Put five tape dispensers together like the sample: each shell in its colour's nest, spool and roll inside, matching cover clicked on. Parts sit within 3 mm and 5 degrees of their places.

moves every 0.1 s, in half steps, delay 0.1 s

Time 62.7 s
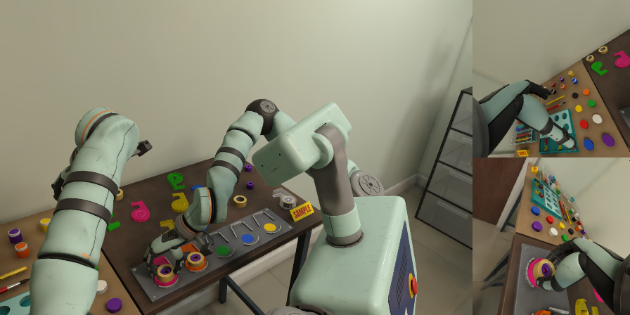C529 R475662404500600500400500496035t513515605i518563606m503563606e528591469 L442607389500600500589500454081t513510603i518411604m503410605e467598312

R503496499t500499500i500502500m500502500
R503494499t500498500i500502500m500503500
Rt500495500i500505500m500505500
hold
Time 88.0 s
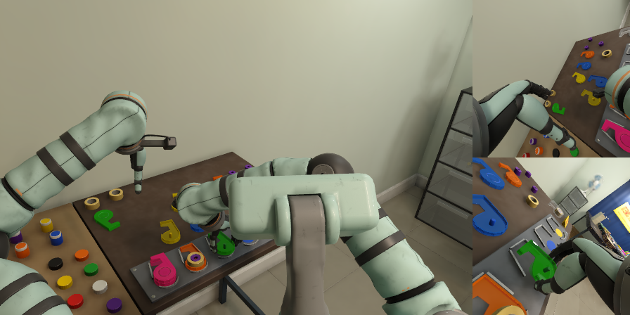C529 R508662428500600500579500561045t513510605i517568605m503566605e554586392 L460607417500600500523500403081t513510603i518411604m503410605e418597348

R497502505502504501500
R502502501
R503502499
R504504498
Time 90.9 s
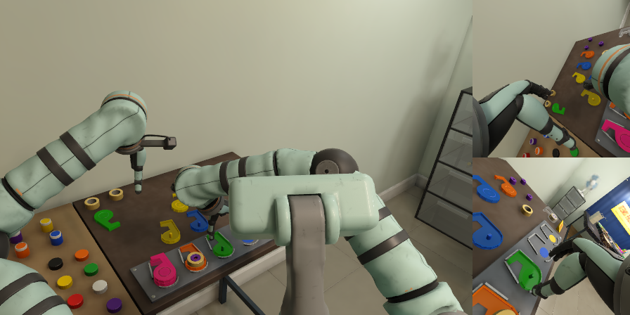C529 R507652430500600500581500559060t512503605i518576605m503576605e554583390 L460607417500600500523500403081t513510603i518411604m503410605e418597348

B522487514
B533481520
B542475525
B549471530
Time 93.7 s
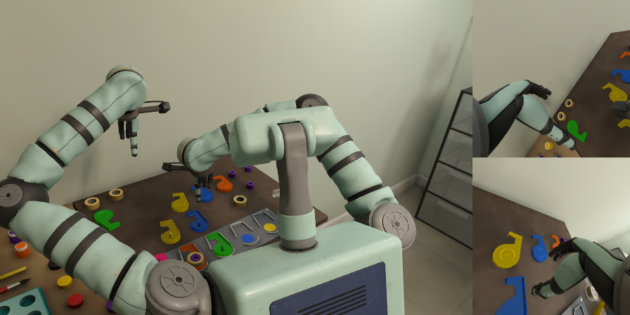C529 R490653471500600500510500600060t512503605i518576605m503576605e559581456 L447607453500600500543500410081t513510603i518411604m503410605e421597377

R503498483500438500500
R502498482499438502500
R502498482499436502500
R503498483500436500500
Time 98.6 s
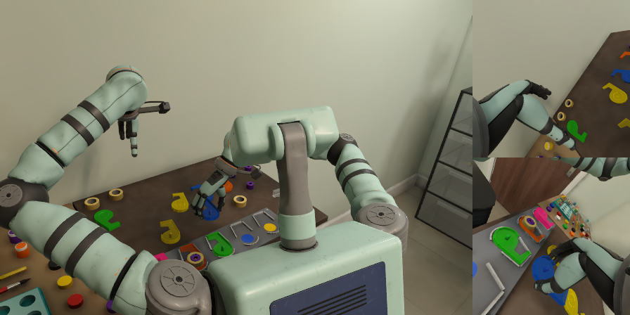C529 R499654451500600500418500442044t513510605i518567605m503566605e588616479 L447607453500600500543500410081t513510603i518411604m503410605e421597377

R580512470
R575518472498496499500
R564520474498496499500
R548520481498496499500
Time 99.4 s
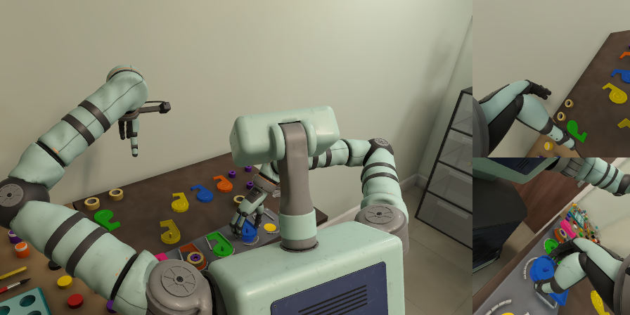C529 R523661442499600500421499438044t513510605i518567605m503566605e610618476 L447607453500600500543500410081t513510603i518411604m503410605e421597377

hold
hold
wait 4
R499496497
hold
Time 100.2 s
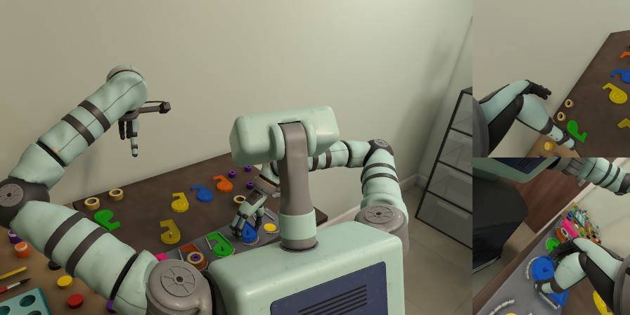C529 R523662442500600500421500438044t513510605i518567605m503566605e610618477 L447607453500600500543500410081t513510603i518411604m503410605e421597377

R501498498
hold
R501498498
R501500498500498500500
R500504500
R500506500500498500500
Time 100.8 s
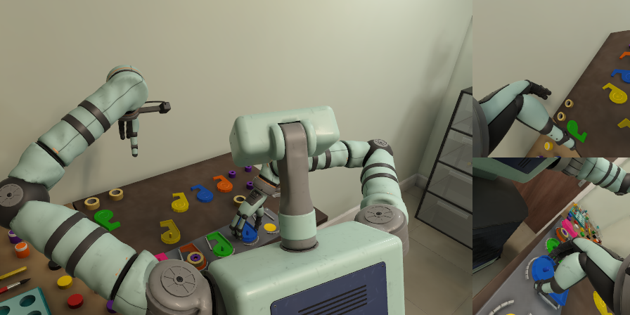C529 R523662442500600500422500438044t513510605i518567605m503566605e610619477 L447607453500600500543500410081t513510603i518411604m503410605e421597377

R501508498
R501508498
R503506499t500513498i500492499m501495499
R503506499t500505500i500497500m500498500
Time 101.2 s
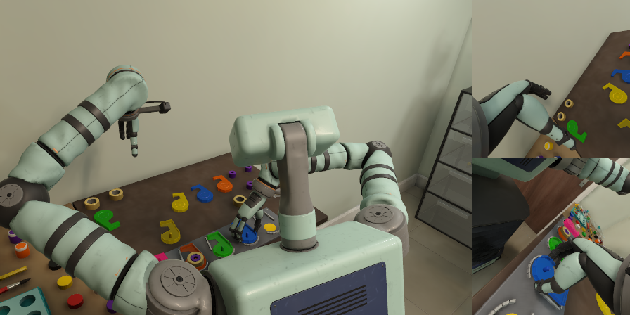C529 R523665442500600500422500437044t513510605i518567605m503566605e610620477 L447607453500600500543500410081t513510603i518411604m503410605e421597377

R501506498t500499500i500501500m500501500
Rt500499500i500502500
Rt500499500i500502500m500503500
Rt500498500i500503500m500503500
Rt500495500i500506500m500508500
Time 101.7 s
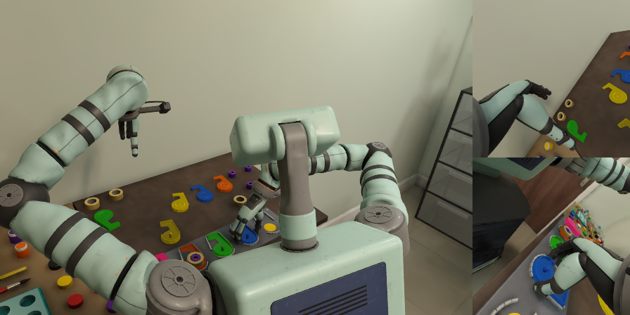C529 R523666442500600500422500437049t513508605i518569605m503568605e610621477 L447607453500600500543500410081t513510603i518411604m503410605e421597377

Rt500495500i500507500m500508500
Rt500495500i500506500m500508500
R501498498t500495499i500505499m501507500
R501490498i500502499m501506500
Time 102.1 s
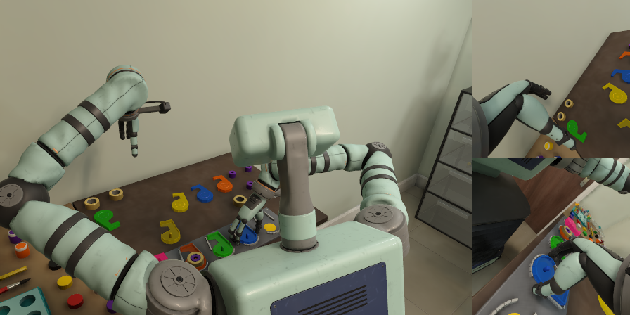C529 R523666442500600500422500437061t513503604i518577605m503576605e610621477 L447607453500600500543500410081t513510603i518411604m503410605e421597377

R501480498t500498500i500499500
R501468498t500501500m500499500
R500462500m500497500
R497458508t500502500m500496500
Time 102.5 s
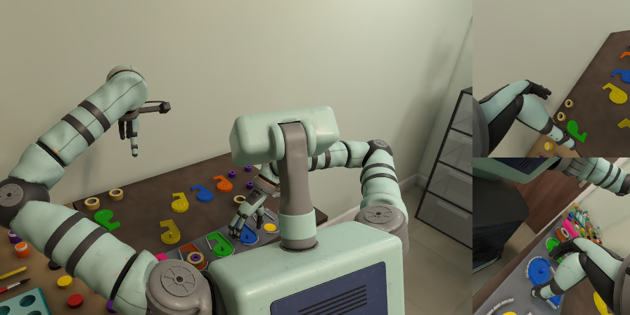C529 R523661442500600500422500437064t513501604i518576605m504579605e610619477 L447607453500600500543500410081t513510603i518411604m503410605e421597377

R495460523
R488472545500502500500
R483482565
R479490579500504500500
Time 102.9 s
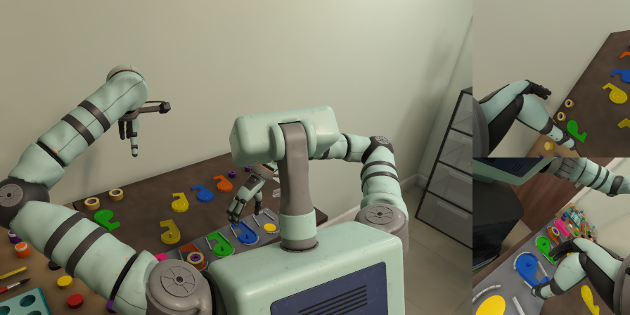C529 R521654450500600499422500438061t513502604i518576605m504576605e610616476 L447607453500600500543500410081t513510603i518411604m503410605e421597377

R475494588
R474494593503504499500e470506507
R474496593503504499500e465504506
R474496593502504501500e458508507
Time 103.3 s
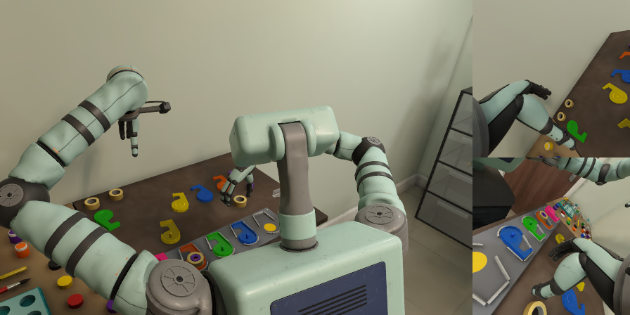C529 R515653472500600499420500440061t513503604i518576605m504576605e603618478 L447607453500600500543500410081t513510603i518411604m503410605e421597377

R474498593502504501500
R474504593503504499500
R477508589503504499500
R479512579503504502500
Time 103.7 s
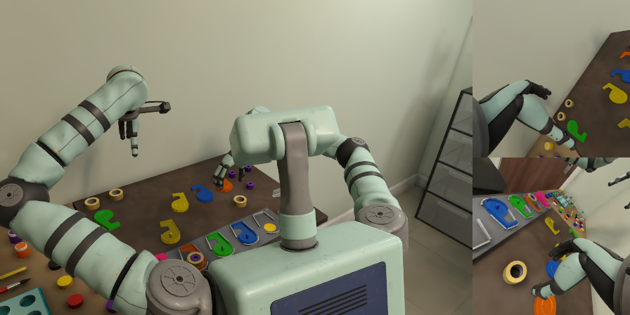C529 R510654490501600499419500442061t513503604i518576605m504576605e595619479 L447607453500600500543500410081t513510603i518411604m503410605e421597377

R484516563
R490518541503502499500
R493516522503502499500
R497510508
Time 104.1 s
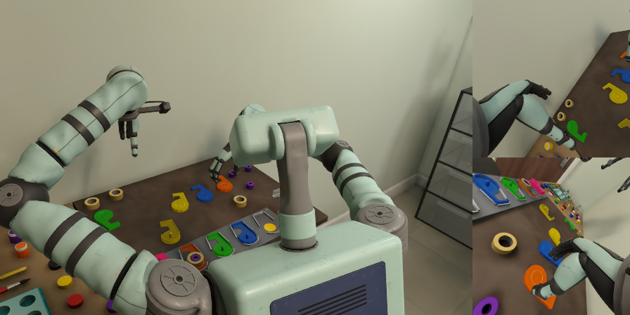C529 R506659503500600499418500443061t513503604i518576605m504576605e584623479 L447607453500600500543500410081t513510603i518411604m503410605e421597377

R502506501e490518501
hold
R501500498
hold
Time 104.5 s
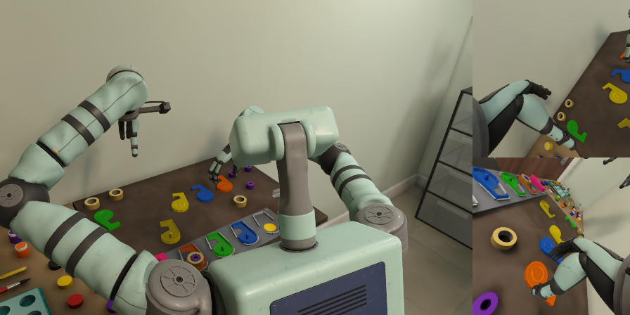C529 R506660504500600500418500443061t513503604i518576605m504576605e584625479 L447607453500600500543500410081t513510603i518411604m503410605e421598377

hold
hold
R502500497
R503512499
R503524499t500504500i500497500m500497500
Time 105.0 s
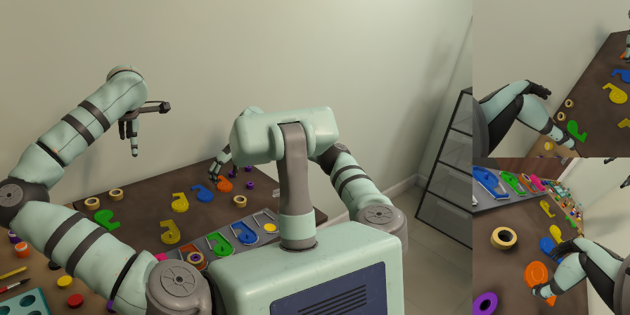C529 R506661503500600500418500443061t513503604i518576605m504576605e584625479 L447607453500600500543500410081t513510603i518411604m503410605e421597377

R503528499t500506500i500492500m500492500
R502526497t500506500i500490500
R502516497t500506500i500495500
Rt500501500i500496500m500496500
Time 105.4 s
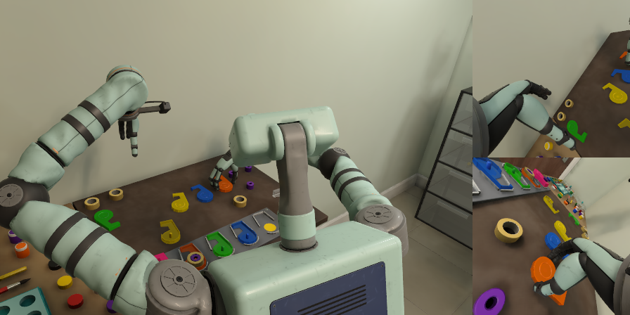C529 R506667504500600500418500443048t513508604i518568605m504568605e584629479 L447607453500600500543500410081t513510603i518411604m503410605e421597377

R501500498t500506500m500499500
Rt501513499i500493499m500498499
Rt501518498i499490498m500496499
hold
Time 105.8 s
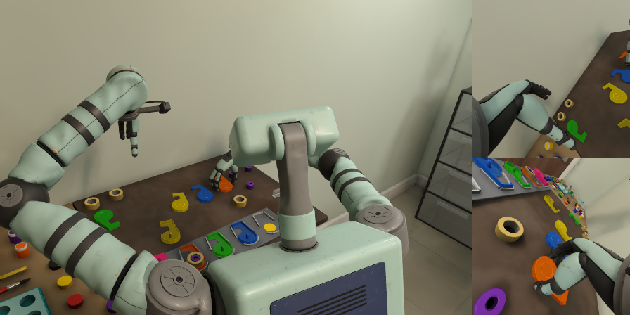C529 R506667504500600500418500443045t513510604i518567605m504568605e584629479 L447607453500600500543500410081t513510603i518411604m503410605e421598377

Rt501517498i499488499m500494500
Rt501517498m500494499
hold
R502488497
R502478497
R501468498
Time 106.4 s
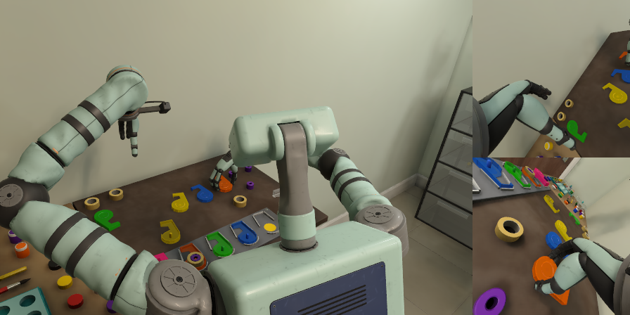C529 R506666504500600500418500443044t513510604i518567606m503567605e584628479 L447607453500600500543500410081t513510603i518411604m503410605e421597377

R502460497
R501458487
R498458473
R494464454
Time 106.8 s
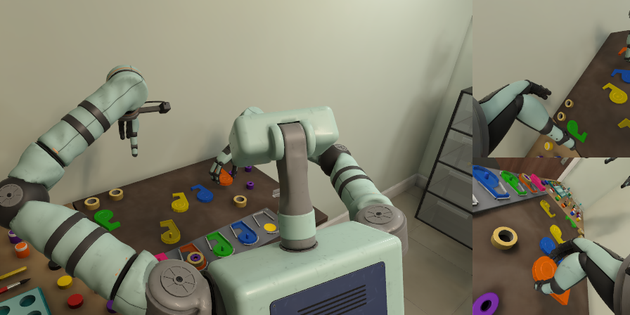C529 R506658502500600500418500443044t513510604i518566606m503567605e585624479 L447607453500600500543500410081t513510603i518411604m503410605e421597377

R489474431
R486484413e514490500
R485490400498498499500
R484492398
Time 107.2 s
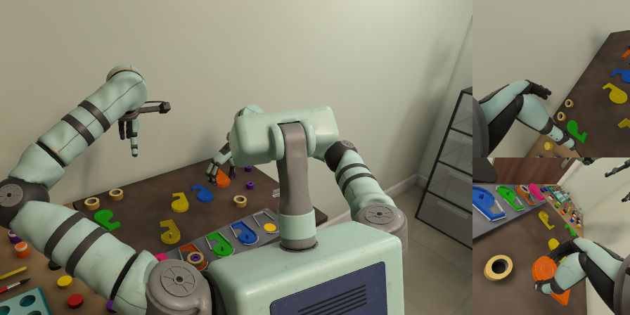C529 R503654489500600501418500443044t513510604i518566606m503567605e588622479 L447607453500600500543500410081t513510603i518411604m503410605e421597377

R484496398499498502500
R484498398499498502500
R484498398
R484496398498496499500
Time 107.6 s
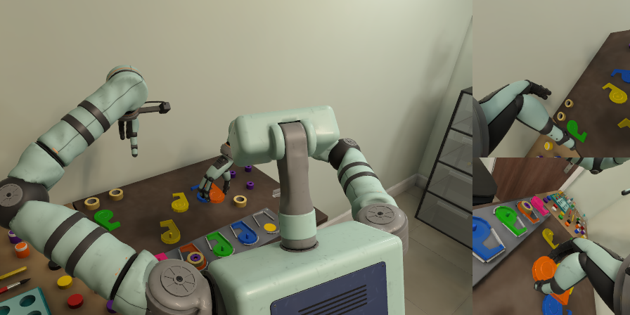C529 R499654464500600501418500442044t513510604i518566606m503567605e588620479 L447607453500600500543500410081t513510603i518411604m503410605e421597377

R483496397e469486497
R483496397499498502500
R484498398499498502500
R486498399
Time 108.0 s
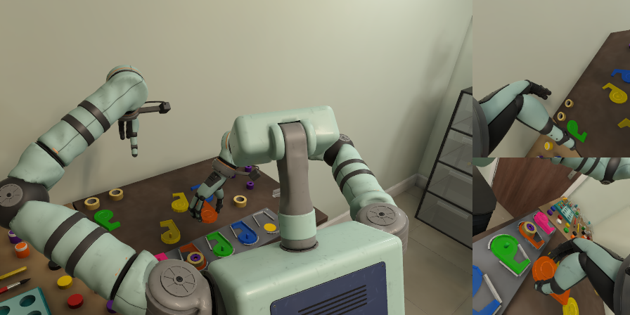C529 R495653445500600500419500441044t513510604i518566606m503567605e583617478 L447607453500600500543500410081t513510603i518411604m503410605e421597377

R485500400
R486508413500498500500
R490514430
R495516452
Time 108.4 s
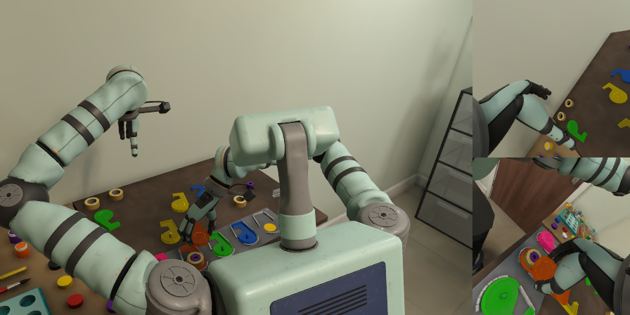C529 R491655422500600501420501440044t513510604i518566606m503567605e570613475 L447607453500600500543500410081t513510603i518411604m503410605e421597377

R498516473
R501512487
R502506494
R501502498
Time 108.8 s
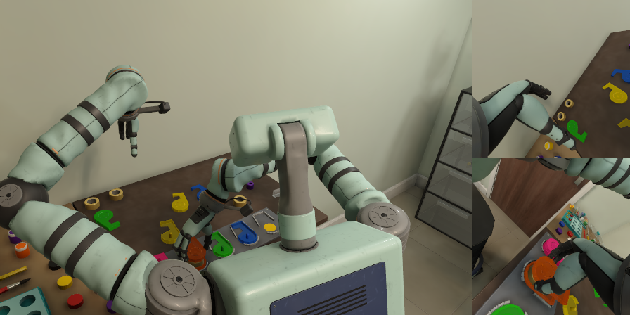C529 R491658417500600500420501440044t513510604i518566606m503567605e567614474 L447607453500600500543500410081t513510603i518411604m503410605e421597377

hold
hold
hold
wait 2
R504496500
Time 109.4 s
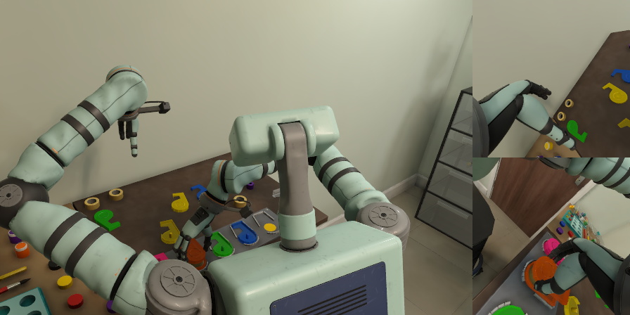C529 R490659417500600500420500440044t513510604i518566606m503567605e567615474 L447607453500600500543500410081t513510603i518411604m503410605e421597377

Rt500518497i500489498
hold
hold
R504502498500502500500
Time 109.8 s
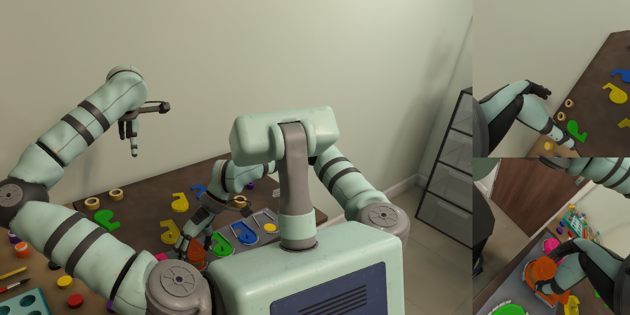C529 R491659417500600500420500440044t512510604i518566605m503567605e567614474 L447607453500600500543500410081t513510603i518411604m503410605e421597377

R504506498499506502500
R503506499499506502500
R503506499
R503506499
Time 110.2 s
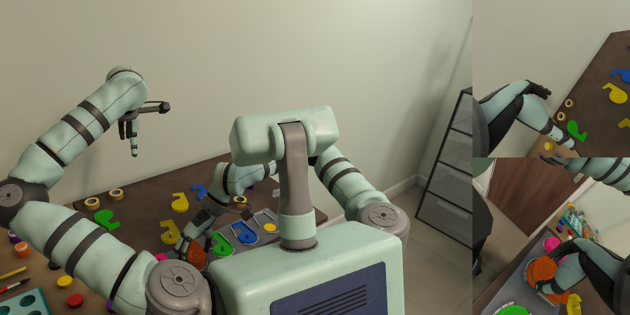C529 R491661417500600500418500442044t511510604i518566605m503567605e568615475 L447607453500600500543500410081t513510603i518411604m503410605e421597377

R503506499t501513499i499492499m500496500
R504506498t500504500i500497500m500499500
R502504497t500499500i500501500m500501500
R501502498t500499500i500501500
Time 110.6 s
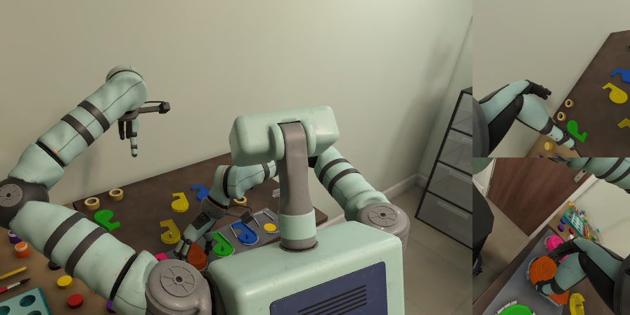C529 R491662417500600500418500442046t511509604i518567605m503568605e568617475 L447607453500600500543500410081t513510603i518411604m503410605e421597377

Rt500499500i500502500m500502500
Rt500498500i500502500m500503500
Rt500495500i500506500m500506500
Rt501496500
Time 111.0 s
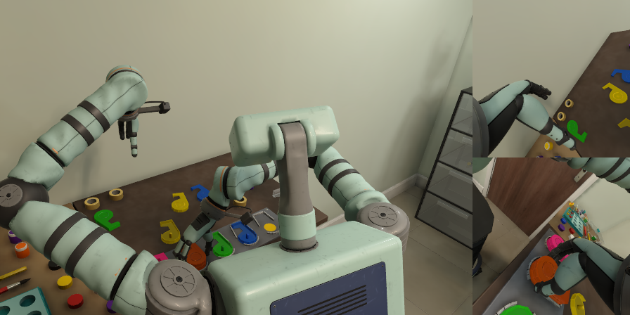C529 R491663417500600500418500442050t511507604i518569605m503570605e568617475 L447607453500600500543500410081t513510603i518411604m503410605e421597377

Rt501498500m500503500
R503494499t501500500
R503490499
R503484499t501504500i500497500m500497500
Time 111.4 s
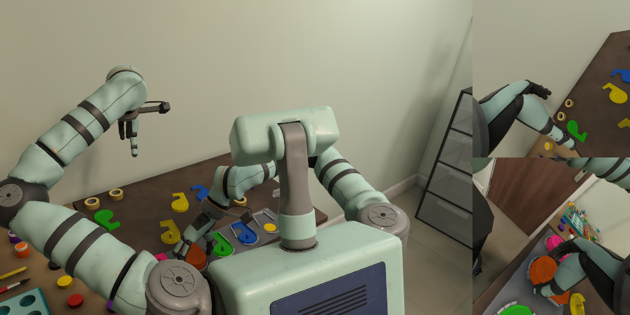C529 R491663417500600500418500442057t512504604i518574605m503574605e568617475 L447607453500600500543500410081t513510603i518411604m503410605e421597377

R502478497t501510500i500491500m500491500
R501474498t500513500i500488500m500488500
R500480504t500508500i500492500m500492500
R499486509t500505500i500498500m500499500
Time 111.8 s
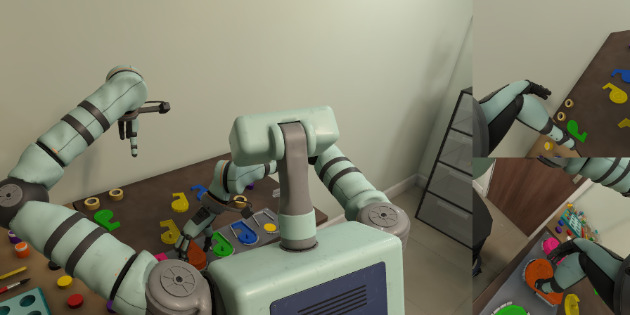C529 R491658417500600500418500442036t513515604i518564605m503563605e568614474 L447607453500600500543500410081t513510603i518411604m503410605e421597377

R500492507t500499500i500498500m500498500
Rt500503500i500496500m500496500
R503500499i500497500m500498500
R501502498t501510498i499493498m500497499
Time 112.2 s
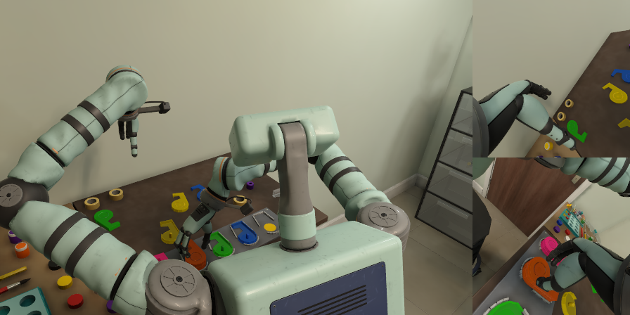C529 R491658418500600500418500442031t513517604i518560605m503561605e568614475 L447607453500600500543500410081t513510603i518411604m503410605e421597377

R501502498t500501500i500499500m500499500
R503504499t500505499i500496499m500497499
R503506499t500497501i500502501m500501501
R503506499t500498501m500500501
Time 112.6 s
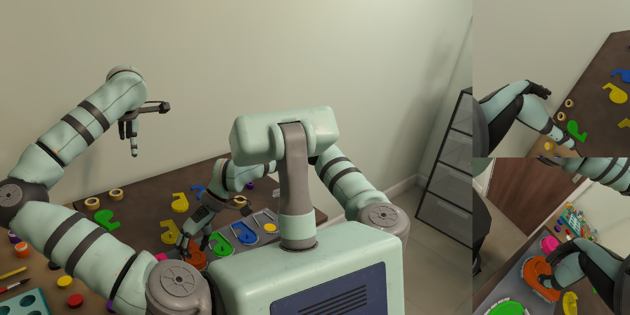C529 R490659418500600500418500442024t513522604i518557605m503559604e568614475 L447607453500600500543500410081t513510603i518411604m503410605e421597377

R503510499
R502512497
R503518499
R503522499t500499500i500502500
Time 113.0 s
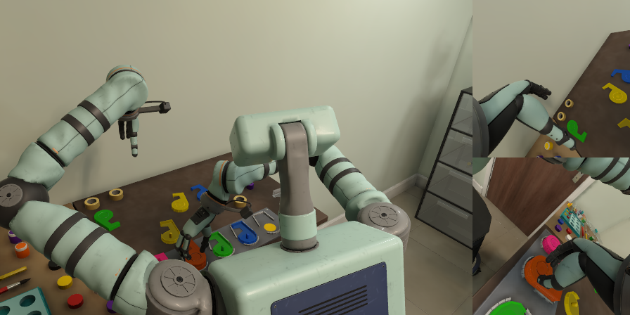C529 R490660418499600500418499442027t513520604i517558605m503559605e568615475 L447607453500600500543500410081t513510603i518411604m503410605e421597377

R503524499t500499500
R502528501
Ri501503501
Rt500499501
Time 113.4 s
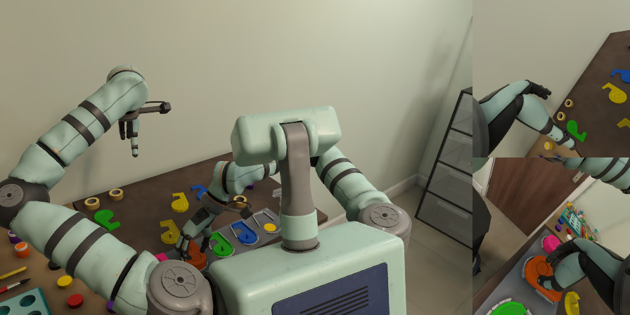C529 R490660418499600500418499443027t513519604i517558605m503559605e568616475 L447607453500600500543500410081t513510603i518411604m503410605e421598377

Rt501504500i500499500m500499500
Rt501510498i500495499m500497499
R503526499t501512498i500494499m500496499
R503518499t501508499i500496500m500498500
R503508499t500501501i500501501m500504501
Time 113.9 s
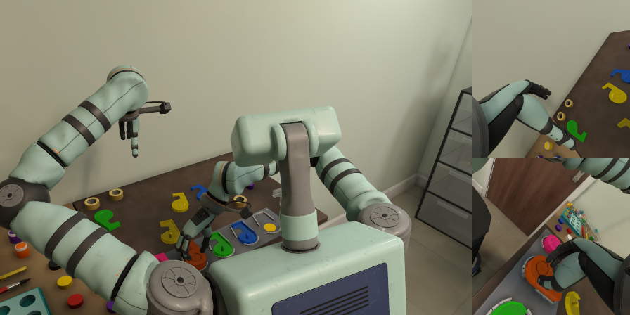C529 R491660418500600500418500443025t512520604i518559605m503556604e568616475 L447607453500600500543500410081t513510603i518411604m503410605e421598377

R501498498t500496501i500504501m500506501
R501488498t500495501
R501480498t500495500i500505500
R504478498i500502500m500501500
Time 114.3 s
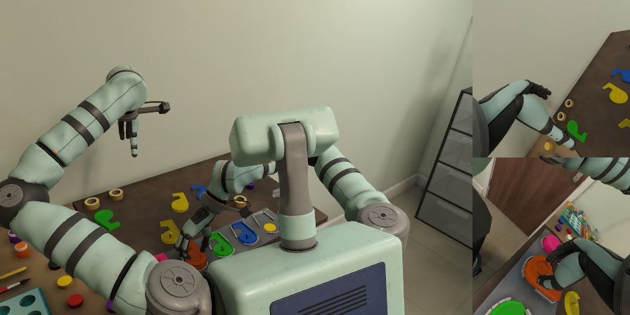C529 R490659418500600500418500442032t513517605i518562606m503562605e568614475 L447607454500600500543500410081t513510603i518411604m503410605e421597377

R504486498500500500500t500499500m500501500
hold
Ri500499500
Rt500501500
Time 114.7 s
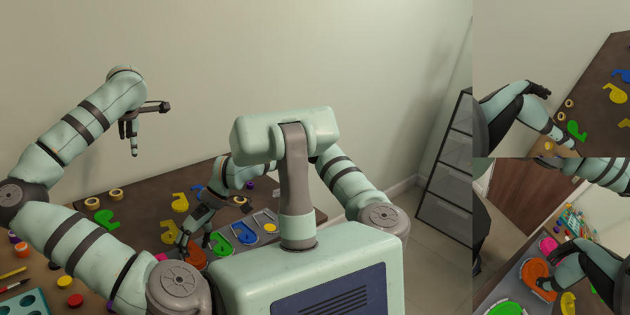C529 R490657418500600500418500442035t513515605i518563606m503563605e568613474 L447607453500600500543500410081t513510603i518411604m503410605e421597377

R501496503t500497500i500503500m500503500
R493488512500502500500t500491500i500509500m500509500
R478482527500504500500t500488500i500512500m500512500
R458488551500506500500
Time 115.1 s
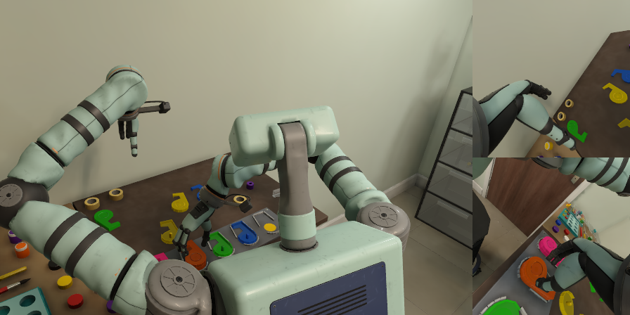C529 R490656420500600500418500443041t513513605i518566606m503566605e568613474 L447607453500600500543500410081t513510603i518411604m503410605e421597377

R442498572500508500500
R439508577502510501500m500502500
R446516570502510501500i500501500
R463518550
